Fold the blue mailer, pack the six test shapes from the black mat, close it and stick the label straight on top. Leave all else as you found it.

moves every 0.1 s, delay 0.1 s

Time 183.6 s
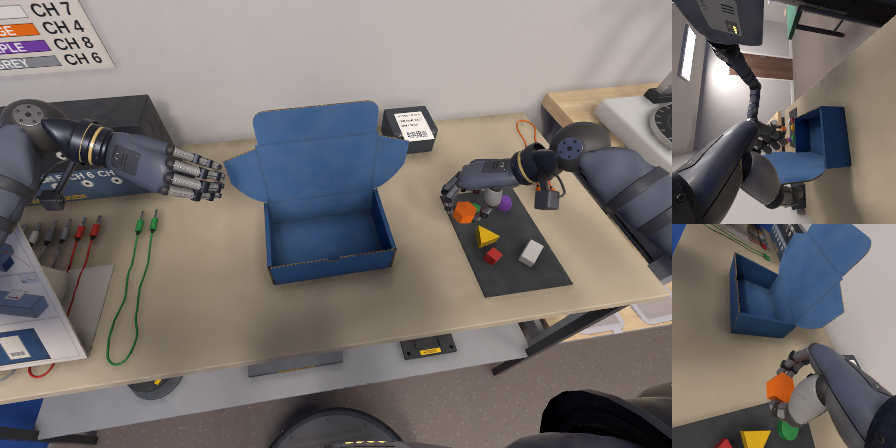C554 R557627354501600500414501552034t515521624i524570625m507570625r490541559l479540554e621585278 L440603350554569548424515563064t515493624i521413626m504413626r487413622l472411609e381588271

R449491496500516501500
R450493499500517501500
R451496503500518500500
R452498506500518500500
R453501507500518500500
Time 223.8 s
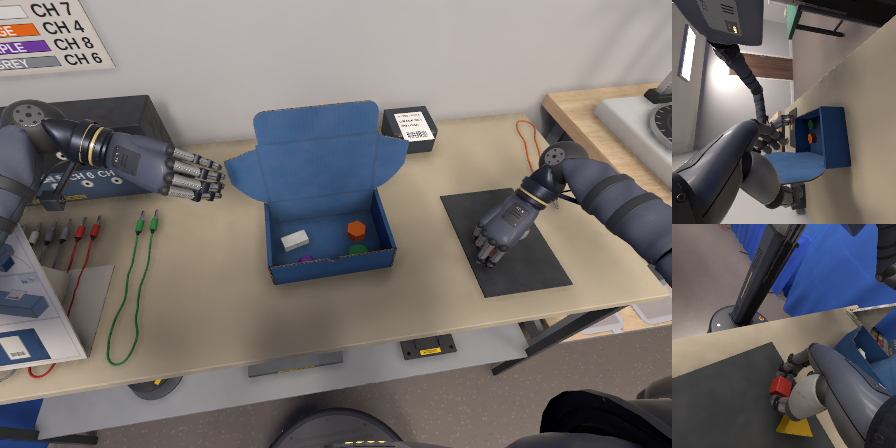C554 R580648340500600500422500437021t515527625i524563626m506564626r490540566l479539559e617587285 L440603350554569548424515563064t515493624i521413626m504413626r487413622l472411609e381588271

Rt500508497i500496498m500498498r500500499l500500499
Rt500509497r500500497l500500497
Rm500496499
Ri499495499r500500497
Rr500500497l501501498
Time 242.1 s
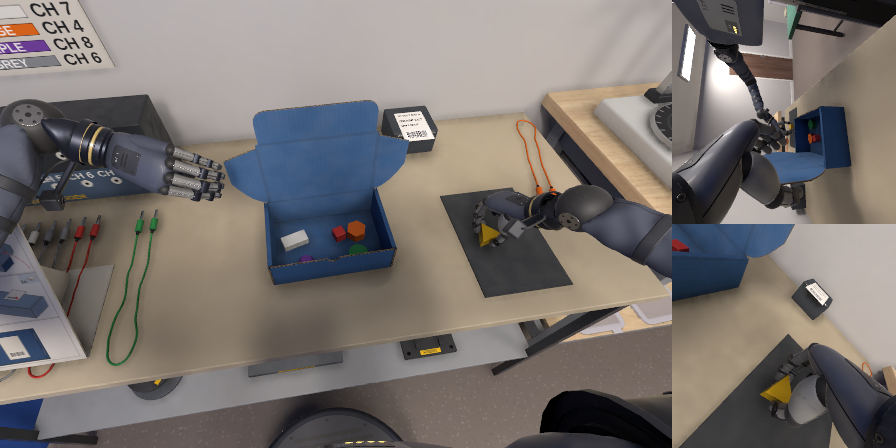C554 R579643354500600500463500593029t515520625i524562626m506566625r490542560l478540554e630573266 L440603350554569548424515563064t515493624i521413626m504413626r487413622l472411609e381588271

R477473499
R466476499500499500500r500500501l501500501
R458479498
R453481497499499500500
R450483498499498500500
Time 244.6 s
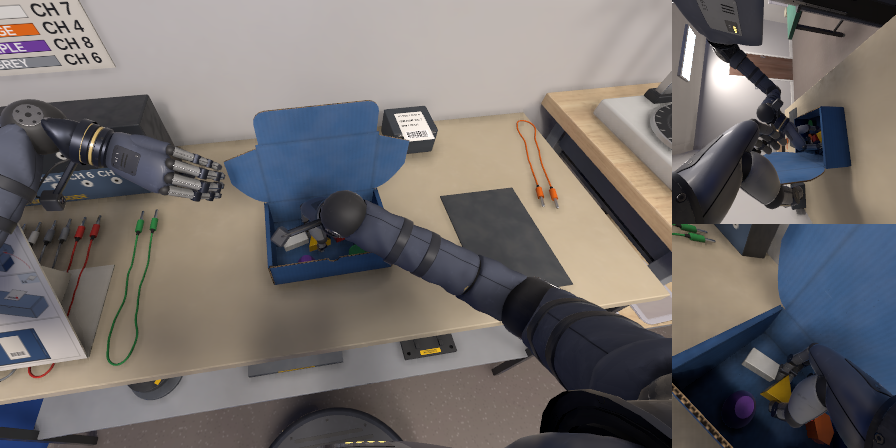C554 R487648352500600500459501591029t515520625i524561626m506566625r490542560l479540554e570614297 L440603350554569548424515563064t515493624i521413626m504413626r487413622l472411609e381588271

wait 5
R500499500
hold
hold
hold
Rt500504500i500498500m500498500
Rt499500500i500499500m500499500
Rt500499500i500502500m500502500
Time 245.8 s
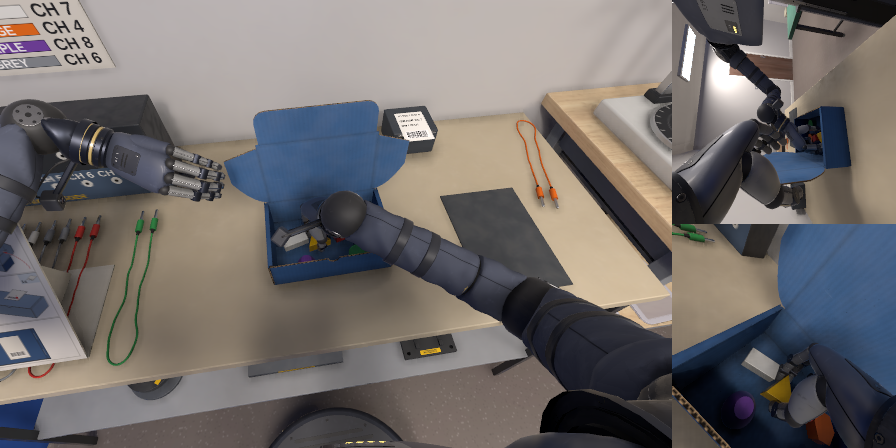C554 R487648352500600500459500591030t515519625i524562626m506566625r490542559l479540554e570613297 L440603350554569548424515563064t515493624i521413626m504413626r487413622l472411609e381588271

Rt500497500i500503500m500503500
Rt501496500i500504500m500505500
Rt500493500i500512500m500510500r500500502l500500501
Rt500493499i499517499m500512499l500499502
Rt500497500i499514500m500509500l501498503
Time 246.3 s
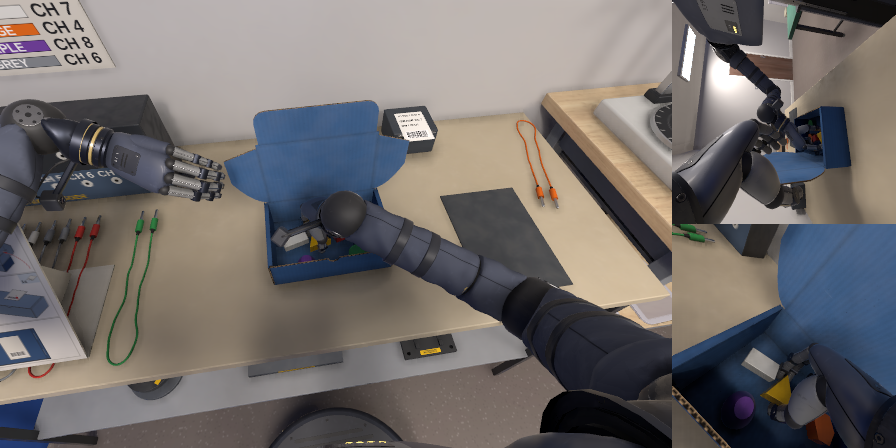C554 R487648352500600500459500591044t515513625i524570626m506574625r490541560l478540555e570613297 L440603350554569548424515563064t515493624i521413626m504413626r487413622l472411609e381588271

Rt500501500r500500502l501499503
Ri500501500
R500494499r500500502l500500502
R501482498r499500502
R502472497
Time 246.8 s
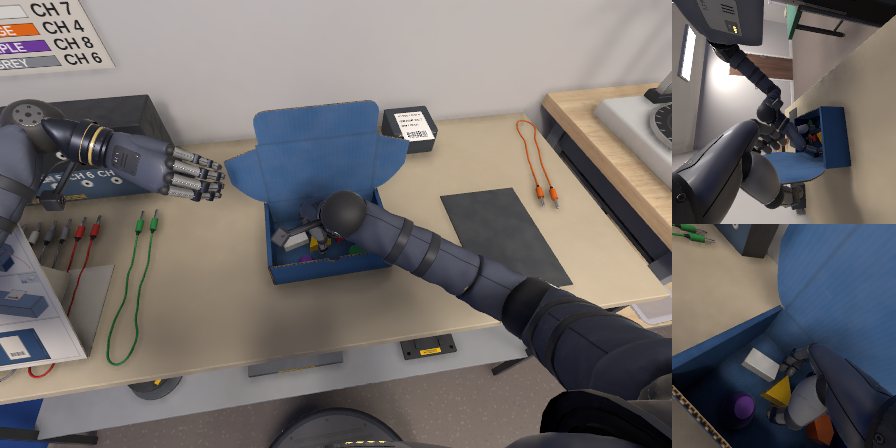C554 R487646352500600500459500591052t515513625i523580626m506581625r490541563l479539558e570613298 L440603350554569548424515563064t515493624i521413626m504413626r487413622l472411609e381588271

R503466494r500500502l500500501e503490510
R504462492r500499501
R504458490r500499501
R503467491r500499501
R502484495
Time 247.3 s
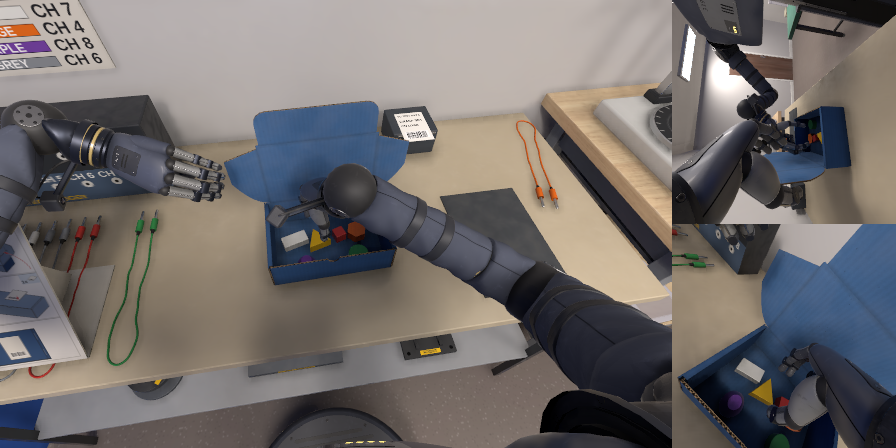C554 R489626348500600500459500591052t515513625i524580626m506581625r490541565l479538559e571608303 L440604350554569548424515563064t515493624i521413626m504413626r487413622l472411609e381588271

hold
hold
hold
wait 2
Rt500498500i499504500m500495498
Rt500490501i497513501m499482489
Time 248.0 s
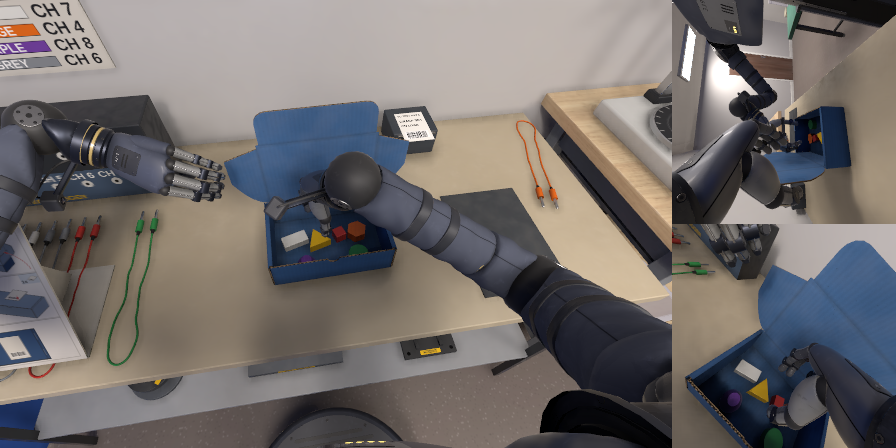C554 R490624347500600500459500591052t515513625i523580626m506581625r490540566l479539559e571608303 L440604350554569548424515563064t515493624i521413626m504413626r487413622l472411609e381588271

Rt500481500i494521500m499469471
Rt500478498i494518498m500469457
Rt500484497i494513497m501483463
Ri497505498m501494478
Rm500499492
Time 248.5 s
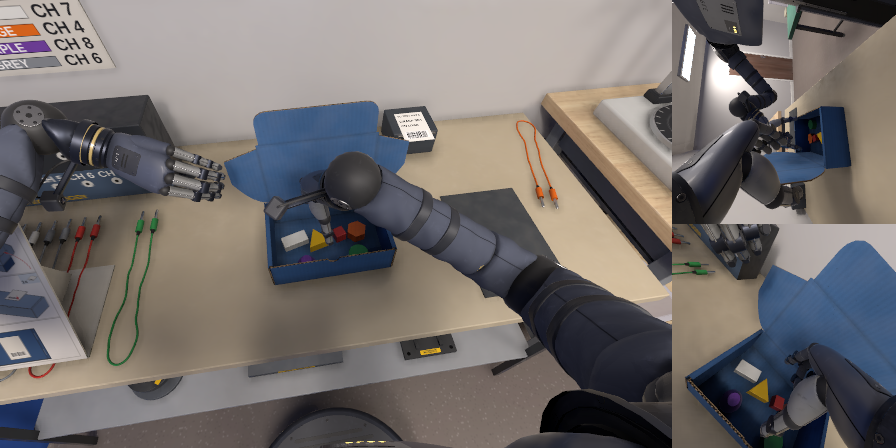C554 R490624347500600500459500591068t515490623i516602625m506545580r490540566l479539559e571608303 L440603350554569548424515563064t515493624i521413626m504413626r487413622l472411609e381588271

Rm500499496
hold
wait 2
Lt500501500i500498500m500502499
Lt500506501i498493501m500517493r500510498l501503501
Lt500513501i496486500m501534478r501529487l503524500
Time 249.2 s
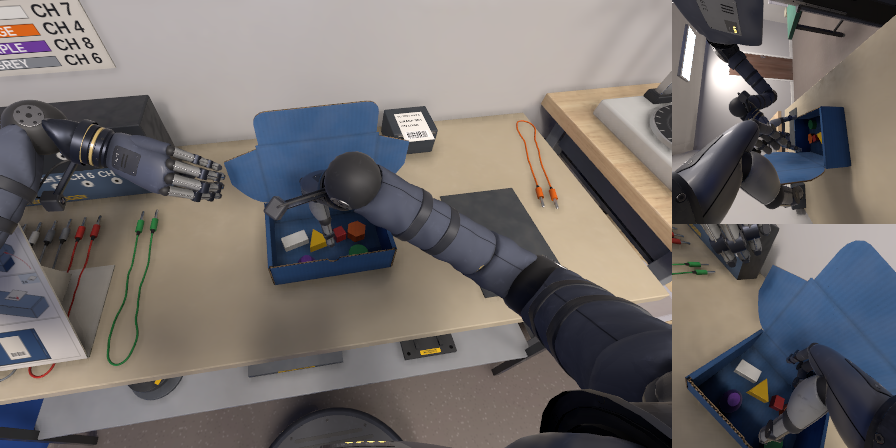C554 R490624347500600500459500591071t515488623i515604624m506544574r490540566l479539559e571608303 L440604350554569548424515563065t515495624i520411626m504418624r487415621l472411609e381588271

Lt500516499i495484498m502538462r502544464l507547484
Lt500513498i496489497m502526461r503536451l506546460
Lr501518459l503527454
Lr501503479l500505469
Lm500501494l500499488
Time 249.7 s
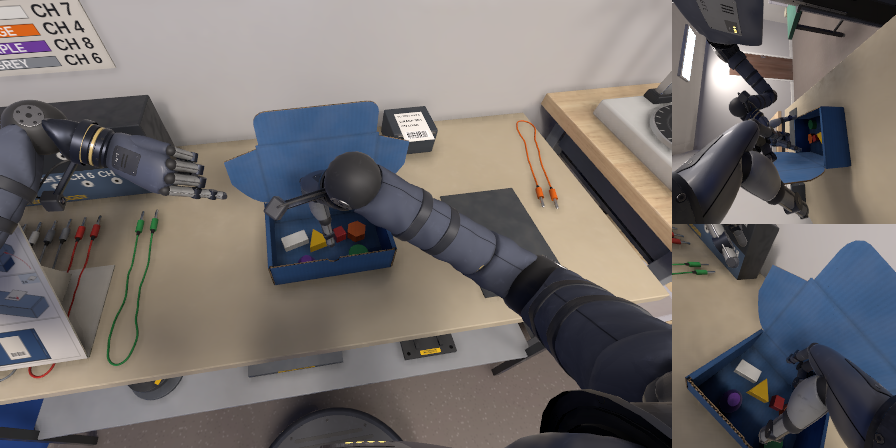C554 R490624347500600500459500591071t515488623i515604624m506544574r490540566l479539559e571608303 L440603350554569548424515563069t515512623i515398625m506456579r490460569l478463565e381588271

Lm500500495r500500498
Ll501500498
Ll501500498
hold
hold
Ll500499499
hold
hold
Ll500500499
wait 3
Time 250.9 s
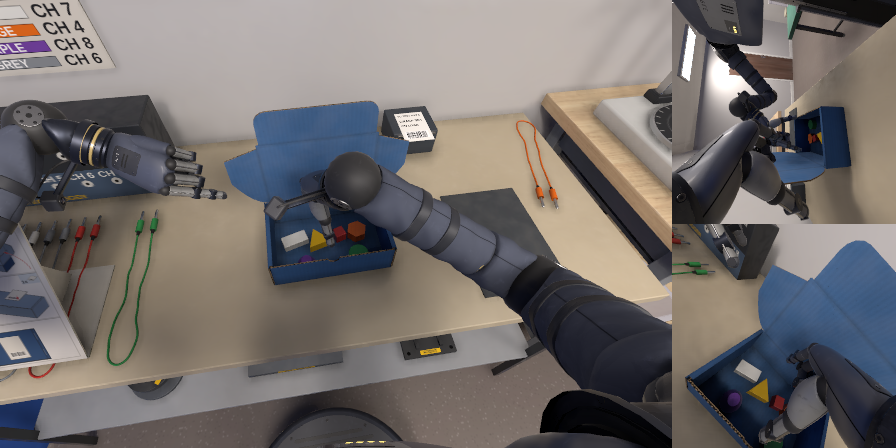C554 R490624347500600500459500591071t515488623i515604624m506544574r490540566l479539559e571608303 L440604350554569548424515563070t515512623i515398625m506456575r490460567l478461560e381588271

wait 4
R504483498501493504500t500515502i499492501 Lt501492501i500508500
R509467496502486508500t500518502i499488501 Lt501489501i500511500
R511461496502484510500t500517501i500488500 Lt500487501i500511500
R511461496502485510500t500512500 Lt500487500i500511500
R511462497502486510500t500512500i500493499 Lt500487500i500513500
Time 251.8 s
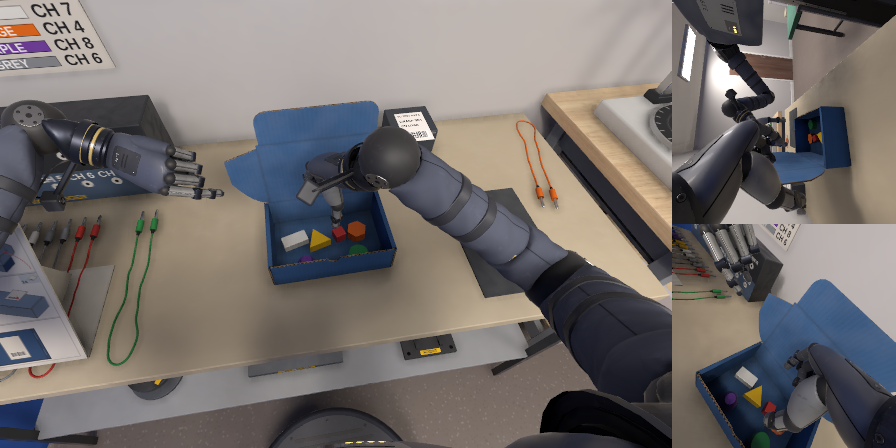C554 R493609346487599502441491580045t515507624i515590625m506544574r490540566l479539559e580604304 L440603350554569548424515563050t515498624i515411625m506456575r490460567l478461560e381588271

R509463497502487510500t500515500i500488500 Lt500487500i500512500
R508465500502492509500t500513500i500487500 Lt500488500i500511500
R506468503502498508500t500509500i500488500 Lt500489500i500510500
R504473506502506508500t500501500i500490500 Lt500490500i500505500
R502475508501512507500t500501500i500495500 Lt500497500
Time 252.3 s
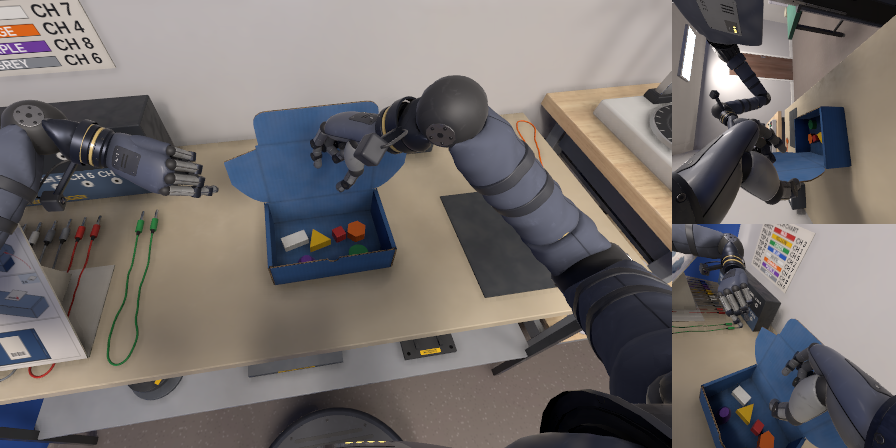C554 R496592346472596504435478572022t515522625i515575625m506544574r490540566l479539559e586599305 L440603350554569548424515563025t515482624i515427626m506456574r490460567l478461560e381588271

R500476509501515506500t500498500i500498500 Lt500492499i501511498m500500499r500499498l501500499
R499477510501517506500t501510498i501491498m500500499r500500499l500501499 Lt500499500i500502500m500500499r500499500l501500500
R499477511502517506500t500502500i500498500m500500501r500500501l500501500 Lt501490498i501510498r500500499l500500499
R500477511502517506500t501512498i501489498m500500499r500500499l500501499 Lt502477493i503520493m500500497r500500497l500499498
R500480512501516506500t500497501i499503501m500500501r500500501l501500501 Lt500501501i499497501m500500501r501500500l500500501
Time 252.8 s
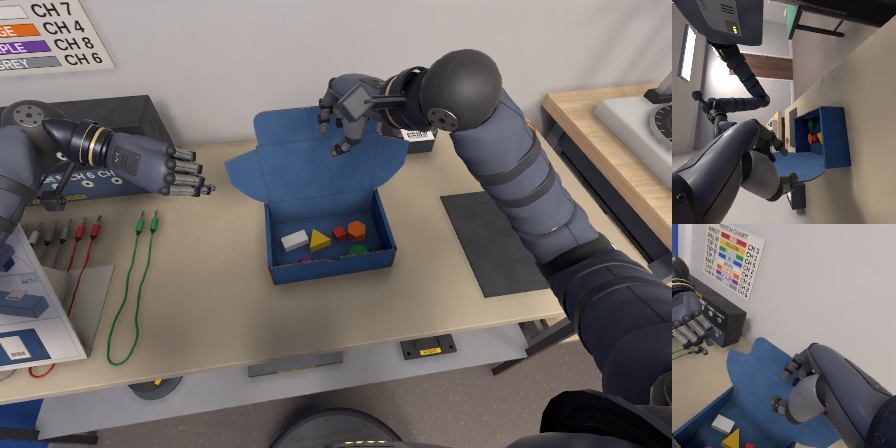C554 R496577353463591517465469588013t515527624i516567625m506543574r490540566l478539559e579597310 L440604350554569548424515563005t516469622i517440623m506456573r490460565l478461559e381588271

R499482515501514505500 Lt499508502r500500501l500500501
R497487520501511503500 Lm500500502
R496492524501508502500
R495497529
R495501530
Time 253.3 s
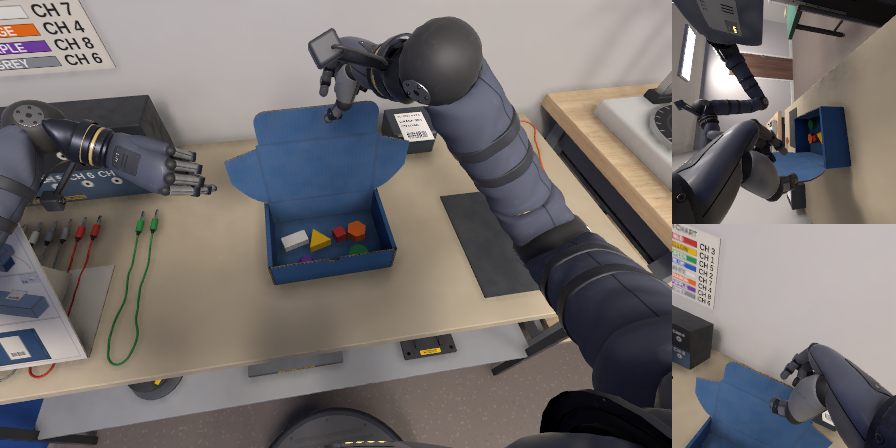C554 R494571365461589525483466593017t515524625i515570625m506544574r490540567l479539560e572594314 L440604350554569548424515563018t515476624i515430626m506456574r490460566l478461560e381588271

R497501519
hold
hold
hold
R501501500500501500500
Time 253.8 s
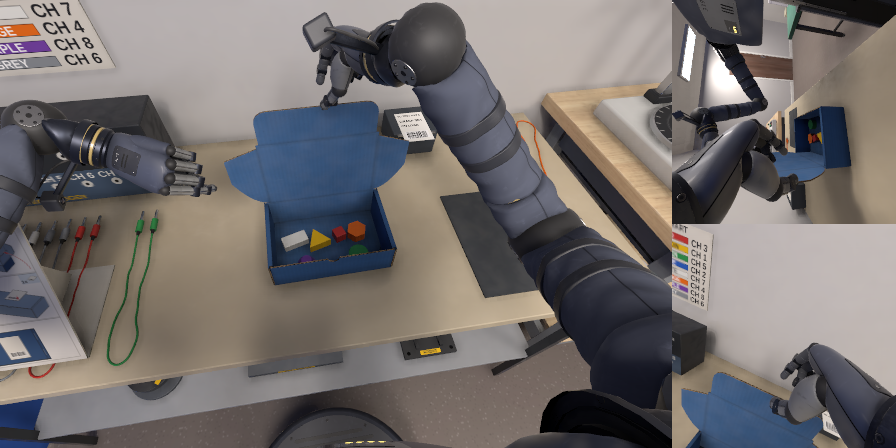C554 R494571370461588526483466592017t515524625i515570625m506544574r490540567l479539560e571594315 L440603350554569548424515563018t515477624i515430626m506456574r490460566l478461560e381588271

hold
R500500500
L500500501
hold
hold
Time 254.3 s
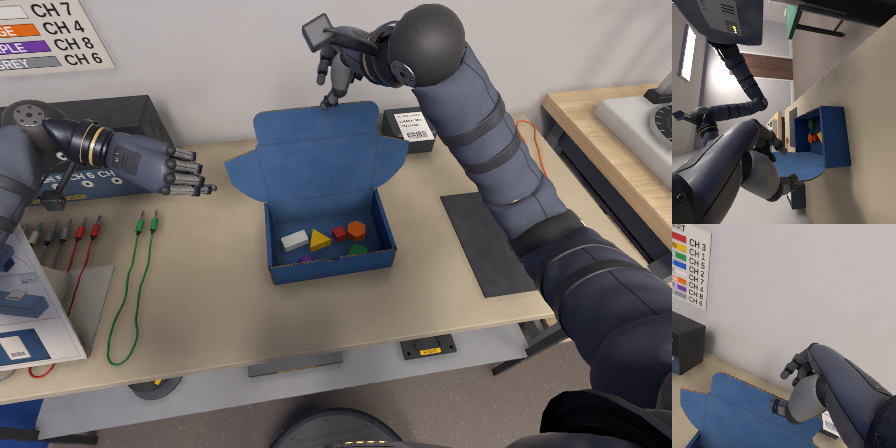C554 R494571370461589526484466593017t515524625i515570625m506544574r490540567l479539560e571594315 L440604351554569548424515563018t515477624i515430626m506456574r490460566l478461560e382588271

hold
R500507500t500506500i500495500e505502498
R500514500
R500517500t500506500i500495500
R500516499t500505500i500495500
R500514499t500504500i501495500
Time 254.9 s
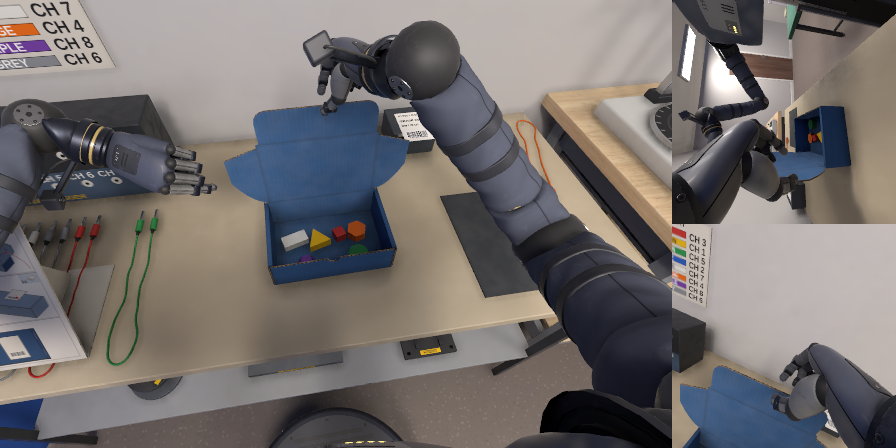C554 R494577370461589526484466593009t515530625i515565625m506543574r490540567l479539560e573597312 L440603351554569548424515563018t515477624i515430626m506456574r490460566l478461560e381588271

R500509500t500505500i501495500
R500505500t500505500i501494500
Rt500505500i500495500
Rt500505500i500495500
Rt499505500i500494500
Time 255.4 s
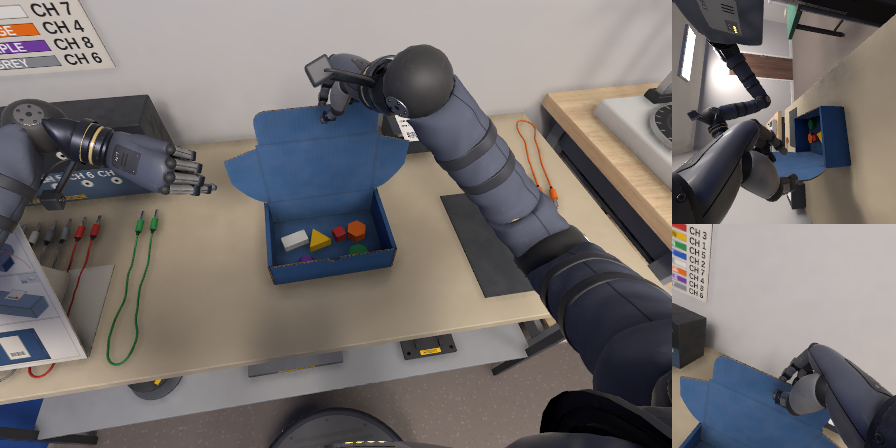C554 R494580370461589526484466593000t515537625i516557626m506543574r490540567l479539560e574598311 L440603351554569548424515563018t515477624i515430626m506456574r490460566l478461560e382588271

Rt500505500i501494500
Rt500505498i501494498r500500499
Rt502516494i503484493m500500497r500500497l500500498
R500500500t503526487i505476487
Rt503530485i505475486m500500497r500500497l501500497
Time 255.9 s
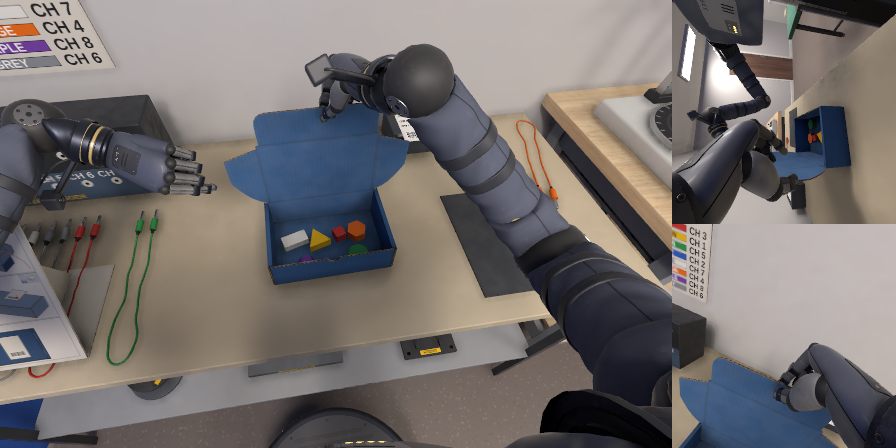C554 R494580370461589526484466593000t515539625i517552626m506544573r490540565l479539559e574598311 L440603351554569548424515563018t515477624i515430626m506456574r490460566l478461560e381588271

Rt503530486i505474487m500500497r500500497l501500497
Rt503527487i506473486m500500497r500500497
Rm500500497r500500497l500500498e510491503
Ri506472485m500500497r500500497l500500498e519480507
Re522477507
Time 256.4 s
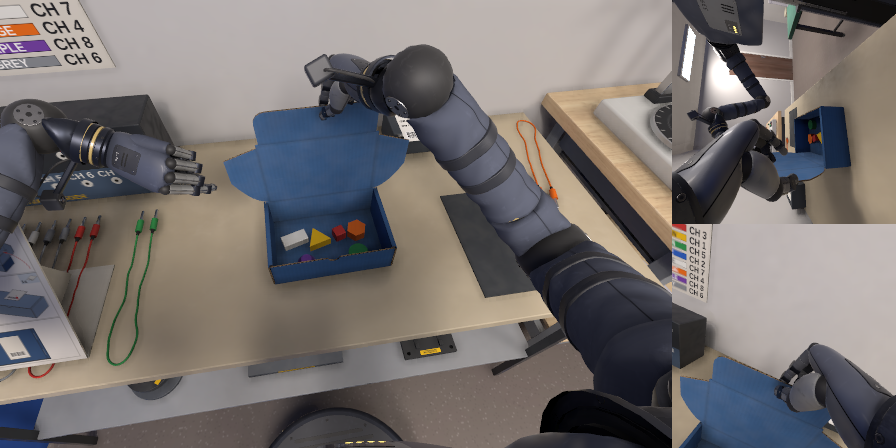C554 R494581370461589526484466593000t516542624i516553626m506544568r490540561l479539555e578594312 L440603351554569548424515563018t515477624i515430626m506456574r490460566l478461560e382588271

Rm500500497r500501497l500501498e520476507
R501500497505500501500e518488500
R501502494512500503500m500500497l500501498
R502503490517499503500 L500499499
R502504488518500503500m500501498r500501499l500501499
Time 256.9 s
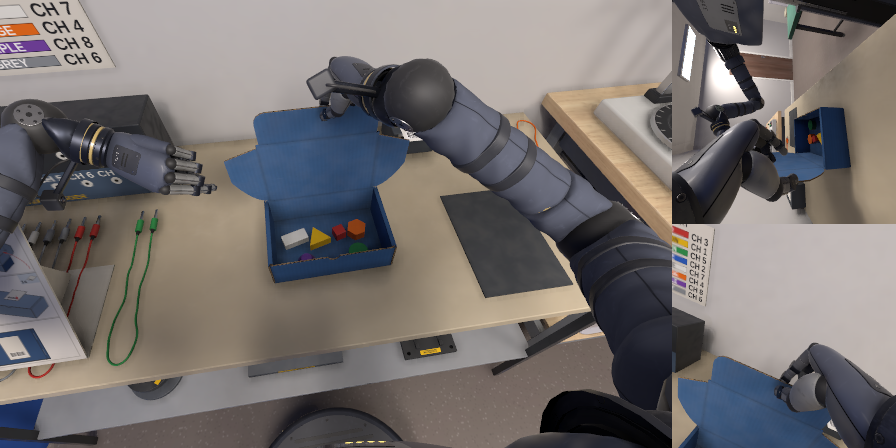C554 R494581369459584536485455588000t516542624i516554626m506544565r490541558l479540552e587592310 L440603351554569548424515563018t515477624i515430626m506456574r490460566l478461560e382588271

R502505487518500503500
R502507486518500503500
R503510485519500503500r499501499l500501499e512522472
R503513484519500503500e511523468
R503516486518500503500
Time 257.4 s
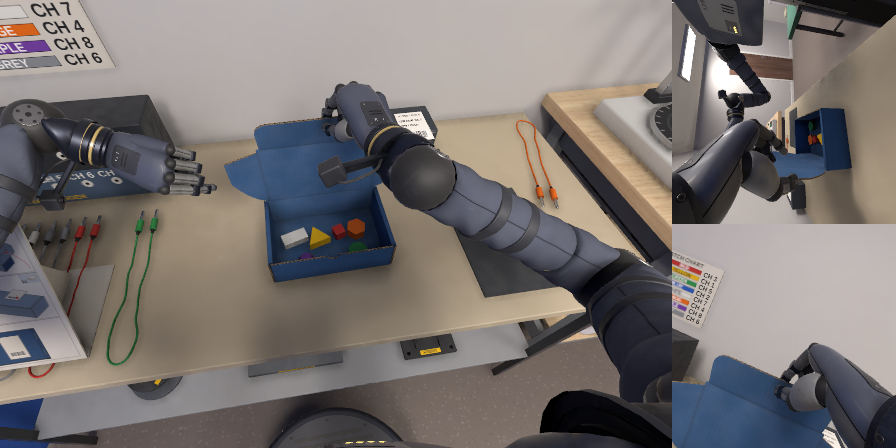C554 R495583362455564562488427567000t516543624i516555626m506545563r490542556l478542551e593603296 L440603351554569548424515563018t515477624i515430626m506456574r490460566l478461560e381588272

R502519489518500503500t502525489r500501499
R501521493518501503500
R501523496517501503500t502522490i506469485
R501526498517500503500e493522465
R501527499517501503500e496513476
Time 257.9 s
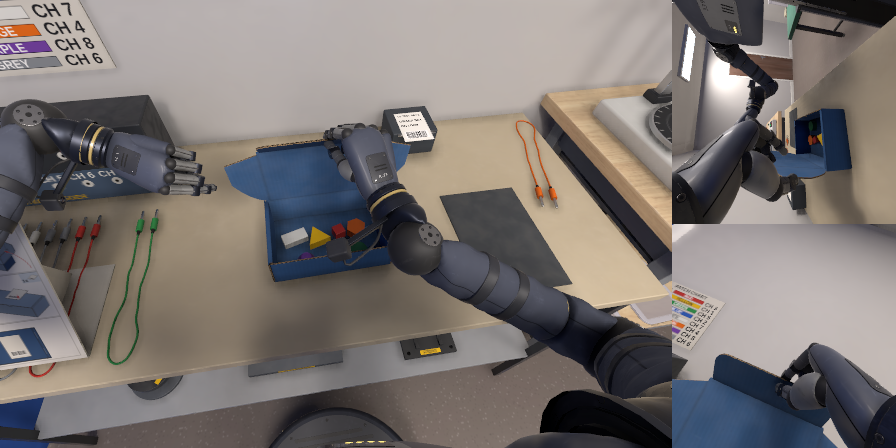C554 R496588356452536580494408538000t516546623i516557626m506545563r490543556l478542551e593616277 L440603351554569548424515563018t515477624i515430626m506456574r490460566l478461560e381588272

R500526501517501503500e496507487
R500525503517500502500e495503497
R499520502512499501500
R499511502505500501500
Rt503525488i506470484
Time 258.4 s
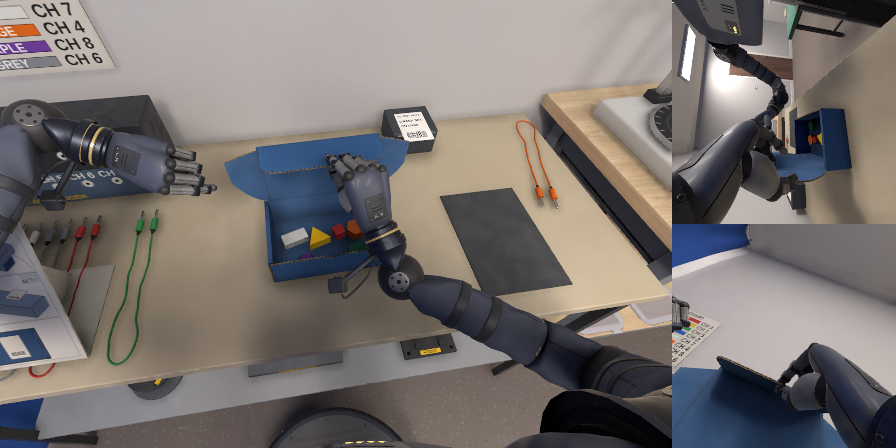C554 R496597355450510586498401510000t515543624i516555626m506545563r490543556l478542551e591618274 L439603351554569548424515563018t515477624i515430626m506456574r490460566l478461560e381588271

hold
Rt503524488i506471485
Rt501512496i502486495
Rt500501500i500501500
Rt500499500i500502500
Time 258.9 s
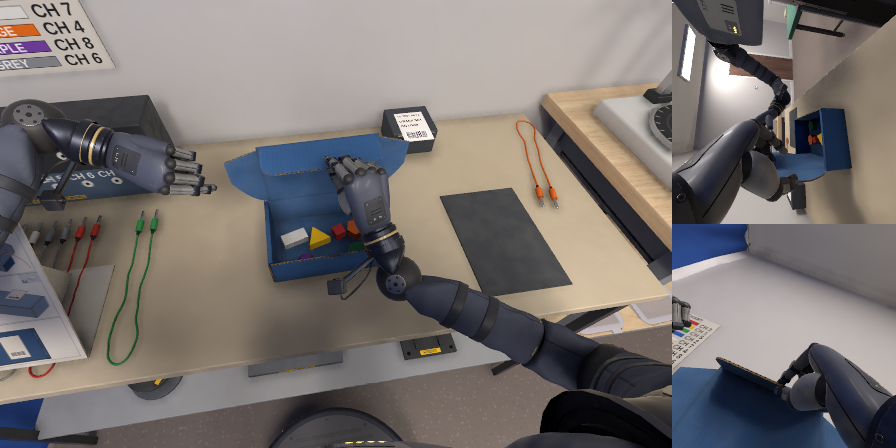C554 R496597356451509586498400510000t515542624i516555626m506545563r490543556l478542551e591618274 L439603351554569548424515563018t515477624i515430626m506456574r490460566l478461560e381588272

Rt500498500i500503500
Rt500496499i500502499
Rt500490500i499505499m500500502r500498502l500499502
Rt500484500i499512498m500497504r500499503l500499503
Ri500511498m500499507r500498507l501498506
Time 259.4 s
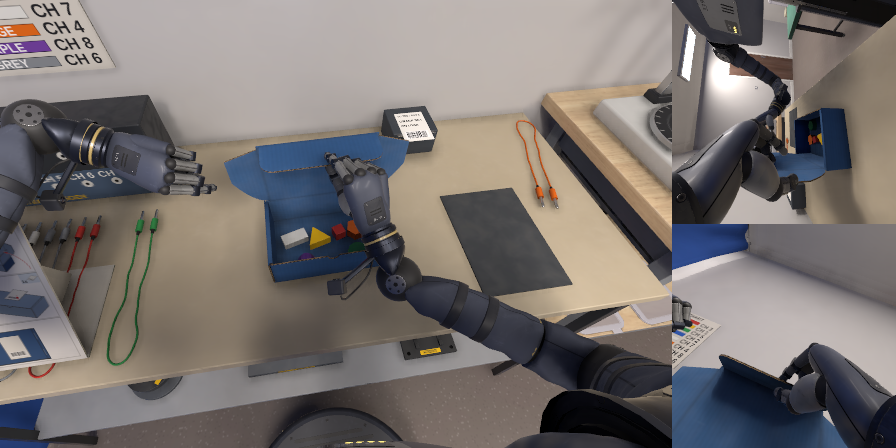C554 R496598355451510586498401510004t515536624i515565626m506545564r490542556l478542551e591618274 L440603351554569548424515563018t515477624i515430626m506456574r490460566l478461560e381588271

Ri500508497m500500504r500499506l501499503
R501500501500500500500m500501506r500499504l500499502
R505499494i500499499m500500505r500500502l501498503
R511498484499500499500i500496500r500500502
R515498481498499497500i500495501r500500502
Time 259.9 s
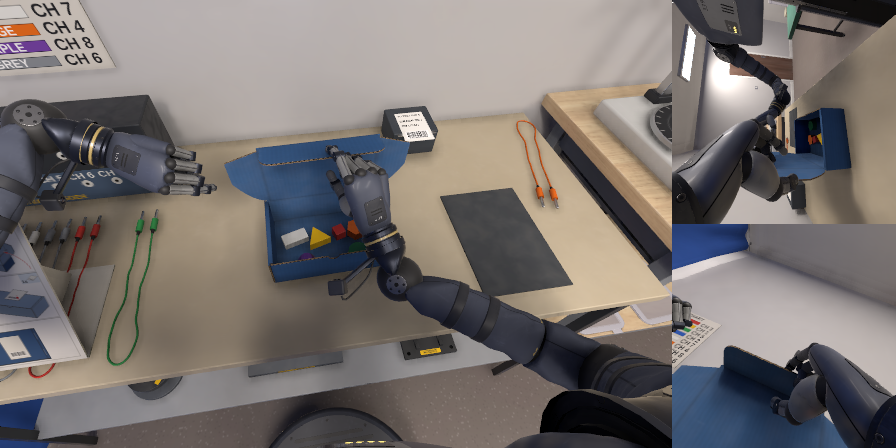C554 R497598354451510586498401510021t515524624i515577624m506543573r490540563l479539557e594617271 L440603351554569548424515563018t515477624i515430626m506456574r490460566l478461560e382588271

R516498485497498494500i500494501r500500502l500500501
R517498493495497491500i501494501l500501501
R517499500493496487500i501494500r500500501
R516499504491496485500i501493500
R516499504491495485500
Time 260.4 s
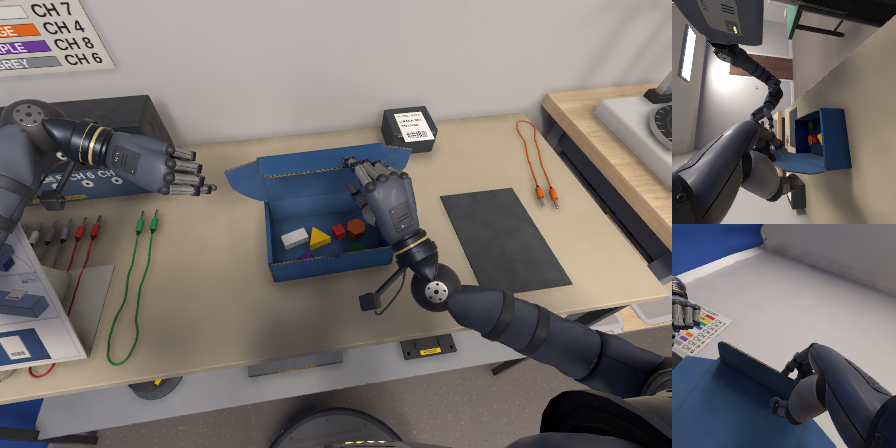C554 R506598349450527582480404519019t514524624i515573625m506543574r490540566l479539559e608608268 L440603351554569548424515563018t515477624i515430626m506456574r490460566l478461560e382588271

R516498503491495485500i500494500
R516498504491495485500
R516499505491495485500i500495499
R516500505491496485500i500495499
R516500505491495484500
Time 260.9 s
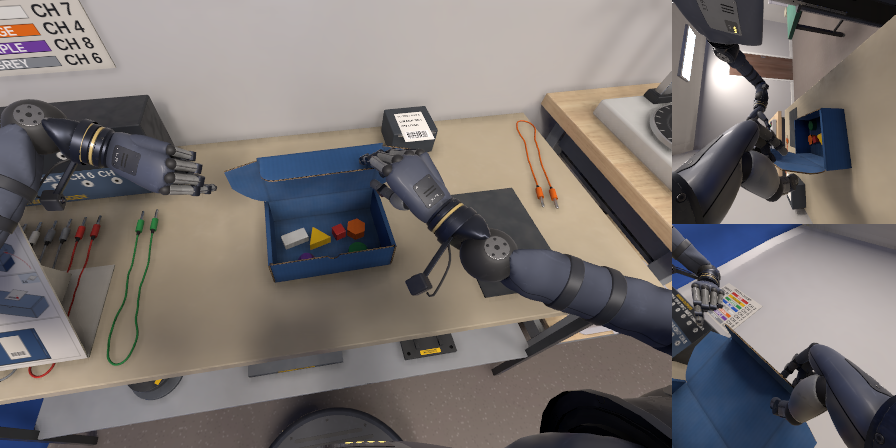C554 R515597351454554571452418531018t514524624i515570626m506543574r490540566l479539559e622585276 L440603351554569548424515563018t515477624i515430626m506456574r490460566l478461560e381588271

R516500505491495484500
R515500504491496485500
R515501504491496486500
R515501505491496486500i500496499
R515500506491496486500
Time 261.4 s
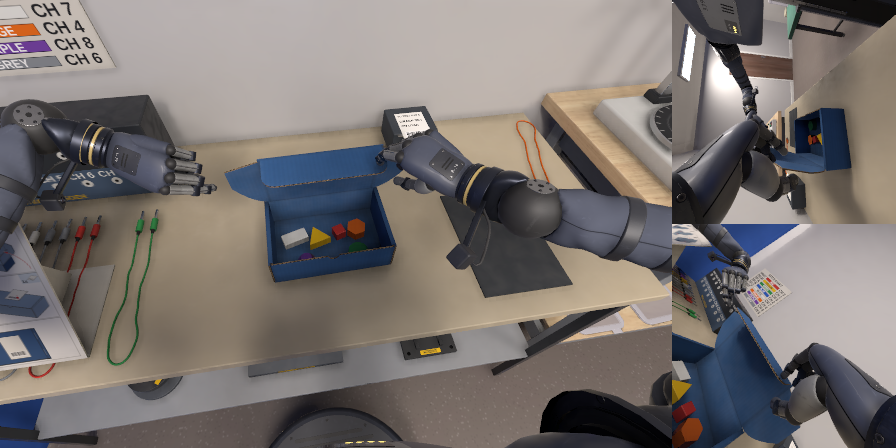C554 R523598353467575557428441537018t514524624i515570626m506543574r490540566l479539559e628562281 L440603351554569548424515563018t515477624i515430626m506456574r490460566l478461560e382588271

R514501505491496486500
R514502505493494486500
R512501505495491488500i500501500
R510500505499489491500i500503501
R508500506502487495500
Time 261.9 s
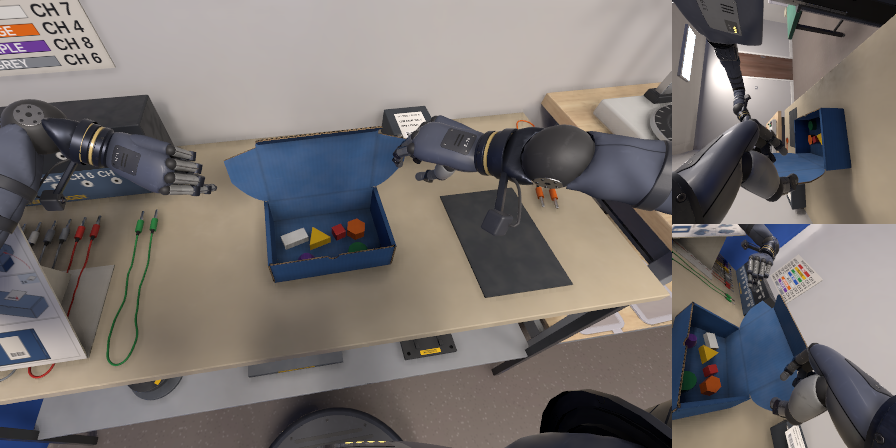C554 R531599355481587545413464533016t515524624i515568625m506543574r490540566l479539559e627551284 L440603351554569548424515563018t515477624i515430626m506456574r490460566l478461560e381588271

R506501507504486498500
R506502507506485499500
R506503507506484499500
R506502508506484500500
R506501508507483500500
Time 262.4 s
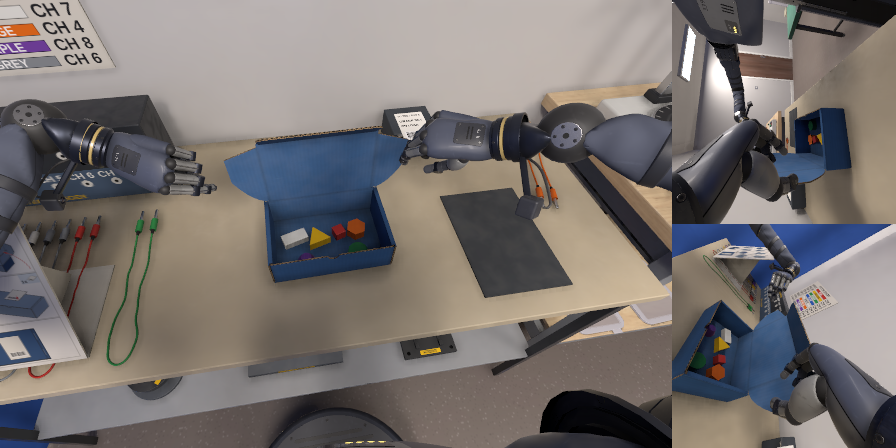C554 R535600359472584546406466505017t515524624i515570626m506543574r490540566l479539559e627552284 L440603351554569548424515563018t515477624i515430626m506456574r490460566l478461560e381588271

R506502508508482500500
R506502508508482500500
R507502508507483499500
R507502509507483499500
R506502509507483499500
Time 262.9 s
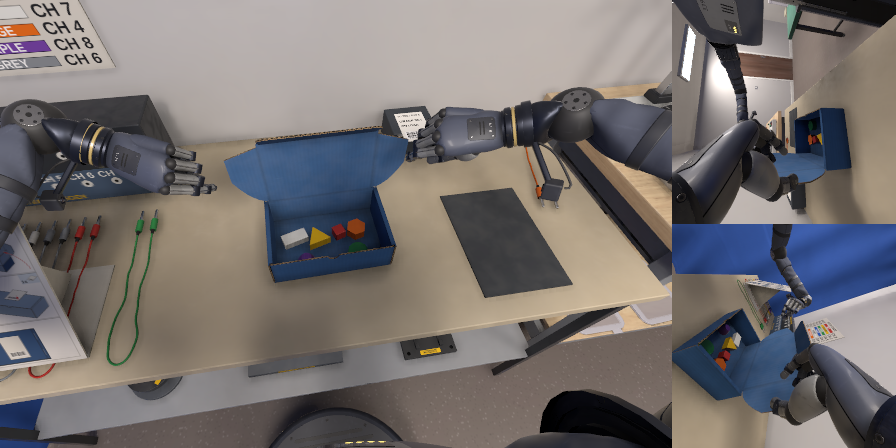C554 R538600363459579546409468473017t515524624i515570626m506543574r490540566l479539559e625557288 L440603351554569548424515563018t515477624i515430626m506456574r490460566l478461560e381588271

R506502509507483499500
R507502509507483500500
R507502509506483499500
R506502509506483499500
R506502509507483499500
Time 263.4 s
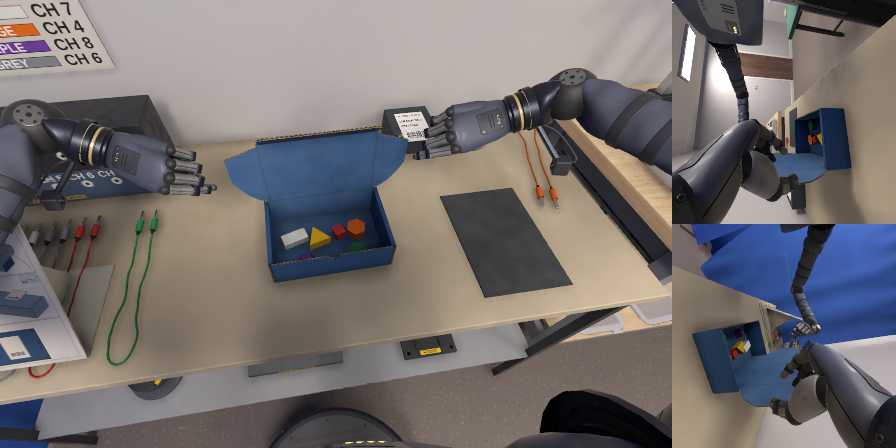C554 R541601368444573539425475439017t515524624i515570626m506543574r490540566l479539559e617561298 L440603351554569548424515563018t515477624i515430626m506456574r490460566l478461560e381588271

R506503509507484499500 L500500501
R505502511506485499500 L501499509
R502502512505487499500 L501499520500499500500
R497502515504491499500e478509519 L502500525
R492502518502495499500e476511518 L503501523500499500500
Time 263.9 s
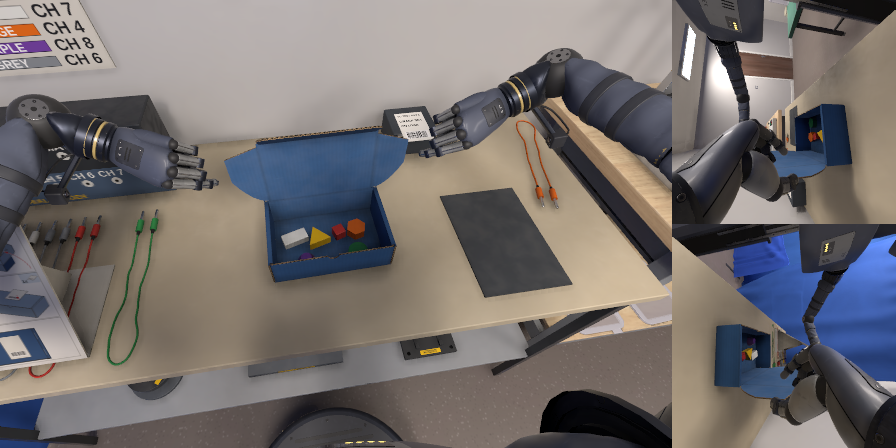C554 R543602374435569530445484418017t515524624i515570626m506543574r490540566l479539559e607564309 L440603356553569549423515563018t515477624i515430626m506456574r490460566l478461560e385587277

R493502512501497500500 L503500514
hold
hold
R500499499500501499500
L500500500
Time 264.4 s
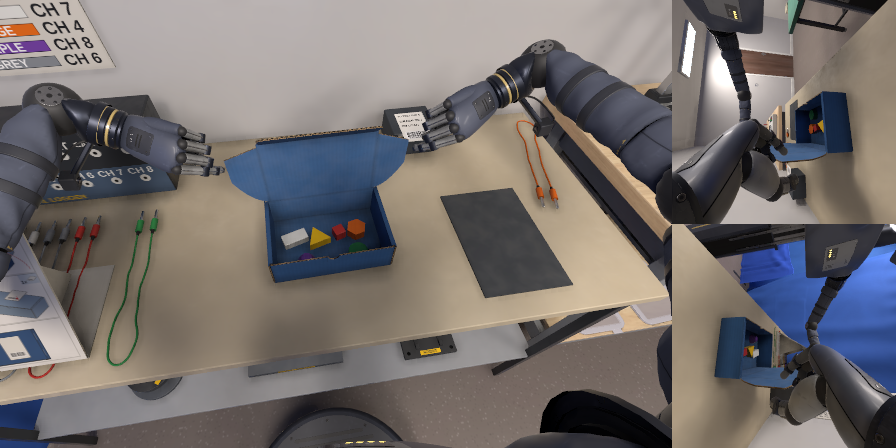C554 R541603378433569529448486416017t515524624i515570626m506543574r490540566l479539559e602566312 L441603361553569549423515562018t515477624i515430626m506456574r490460566l478461560e387586280

hold
hold
hold
L500499499
L500499499
